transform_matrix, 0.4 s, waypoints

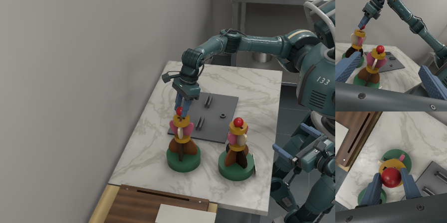R 622 -58 265, 29 9 -95, 23 -97 -2, 35. L 360 256 318, 27 -96 -7, -94 -28 18, 110. Base. Camera 931 1029 1206, -18 -75 -64, -96 29 -7
right matrix: 0.931 0.227 0.286 0.622 0.211 -0.974 0.086 -0.058 0.298 -0.020 -0.954 0.265; gripper: 0.035
left matrix: 0.194 -0.944 0.267 0.360 -0.017 -0.276 -0.961 0.256 0.981 0.182 -0.070 0.318; gripper: 0.110
base: 0.000 0.000 0.000

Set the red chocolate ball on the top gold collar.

right matrix: 0.927 0.241 0.286 0.622 0.230 -0.970 0.072 -0.058 0.295 -0.001 -0.956 0.259; gripper: 0.034
left matrix: 0.194 -0.944 0.267 0.360 -0.017 -0.276 -0.961 0.257 0.981 0.182 -0.070 0.318
